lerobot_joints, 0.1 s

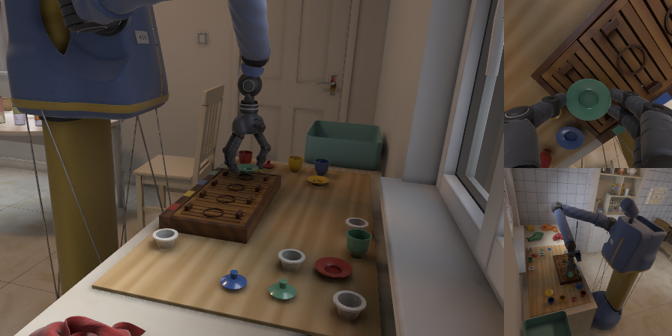R joints 103 30 -124 130 -61 -8 -35, 538 -113 90, 0 1 -100, -76 -65 -1, 71, tips 0 -48 176, 15 46 178, -15 45 178. Torso joints 753. Base. Camera 761 -1348 475, -16 94 -30, 98 18 4
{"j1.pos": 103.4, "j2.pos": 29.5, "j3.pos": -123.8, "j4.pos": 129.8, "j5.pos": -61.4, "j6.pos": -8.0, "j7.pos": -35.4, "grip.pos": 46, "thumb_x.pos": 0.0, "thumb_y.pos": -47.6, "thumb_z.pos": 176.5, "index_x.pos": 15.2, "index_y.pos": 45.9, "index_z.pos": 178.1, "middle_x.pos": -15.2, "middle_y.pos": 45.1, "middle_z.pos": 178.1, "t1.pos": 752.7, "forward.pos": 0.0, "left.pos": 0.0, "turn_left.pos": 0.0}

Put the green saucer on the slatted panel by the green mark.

{"j1.pos": 103.4, "j2.pos": 29.8, "j3.pos": -123.9, "j4.pos": 129.9, "j5.pos": -61.4, "j6.pos": -7.8, "j7.pos": -35.8, "grip.pos": 37, "thumb_x.pos": 0.0, "thumb_y.pos": -35.4, "thumb_z.pos": 174.6, "index_x.pos": 15.2, "index_y.pos": 35.9, "index_z.pos": 177.1, "middle_x.pos": -15.2, "middle_y.pos": 34.2, "middle_z.pos": 176.9, "t1.pos": 752.8, "forward.pos": 0.0, "left.pos": 0.0, "turn_left.pos": 0.0}
